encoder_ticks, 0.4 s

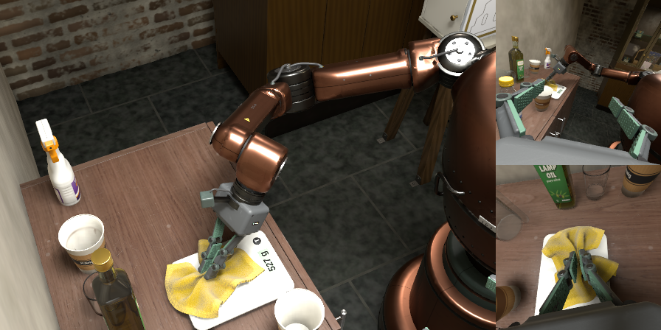R joints 76 44 -36 85 -125 86 30, 787 -110 852, 52 13 -84, 24 -97 -1, 8. L joints 33 47 24 106 -59 86 -41, 514 242 1062, 19 -97 -14, -98 -19 -1, 138. Torso joints 212. Camera 977 507 1886, -27 -60 -75, -90 43 -1
2912,2548,1638,3012,623,3022,2391,8,2425,2578,2325,3252,1376,3026,1585,138,212

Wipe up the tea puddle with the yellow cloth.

2943,2489,1612,3004,593,3045,2439,4,2426,2579,2325,3252,1376,3026,1585,138,212
